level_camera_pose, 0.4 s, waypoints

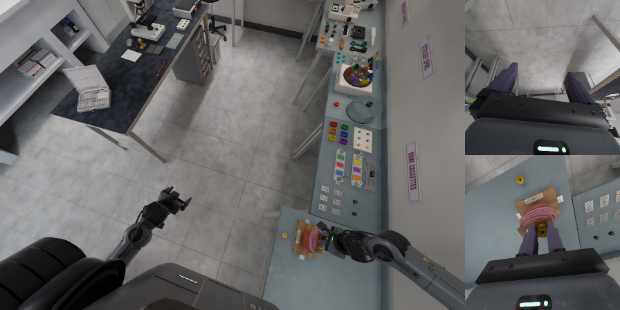R 393 780 -84, 0 100 0, 49 0 87, 22. L -254 800 103, 9 90 43, -86 -15 48, 94. Base. Camera 983, 0 93 36, 100 0 0
R598695229500600500549500587022 L436700276509590543414485548094 B500500500

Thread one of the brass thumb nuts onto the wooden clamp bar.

R599695229500600500548500588000 L437700276
